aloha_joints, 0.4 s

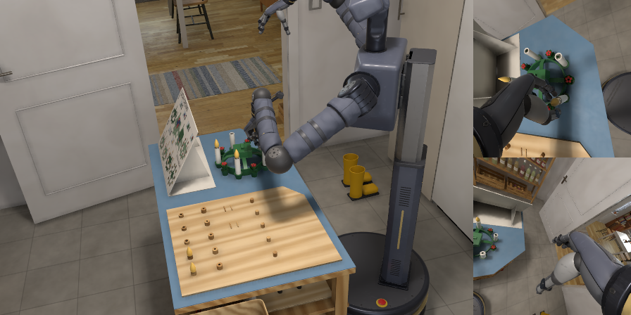R joints 125 45 -81 107 -89 97 -118, 481 -167 480, 0 0 -100, 100 0 0, 96, tips 15 -12 123, 21 106 124, 4 106 125, -13 107 122, -28 104 102. L joints 52 40 -55 117 60 -97 33, 442 143 125, -34 18 -92, -81 45 39, 27, tips 15 -26 124, 24 -68 126, 6 -68 125, -10 -40 66, -21 -39 59. Torso joints 744. Base. Camera -154 1746 1161, 35 -77 -54, -93 -36 -8
[0.912, 0.700, -0.964, 2.039, 1.039, -1.691, 0.581, 0.28, 0.015, -0.026, 0.124, 0.024, -0.068, 0.126, 0.006, -0.068, 0.125, -0.010, -0.040, 0.066, -0.021, -0.039, 0.059, 2.178, 0.785, -1.420, 1.872, -1.560, 1.697, -2.056, 1.00, 0.015, -0.012, 0.123, 0.021, 0.106, 0.124, 0.004, 0.106, 0.125, -0.013, 0.107, 0.122, -0.028, 0.104, 0.102, 0.744, 0.000, 0.000, 0.000]

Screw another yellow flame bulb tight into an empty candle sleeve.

[0.916, 0.664, -0.957, 2.011, 1.020, -1.787, 0.800, 0.28, 0.015, -0.026, 0.124, 0.024, -0.068, 0.126, 0.006, -0.069, 0.125, -0.010, -0.040, 0.066, -0.021, -0.039, 0.059, 2.178, 0.786, -1.420, 1.873, -1.560, 1.696, -2.056, 1.00, 0.015, -0.012, 0.123, 0.021, 0.106, 0.124, 0.004, 0.106, 0.125, -0.013, 0.107, 0.122, -0.028, 0.104, 0.102, 0.744, 0.000, 0.000, 0.000]
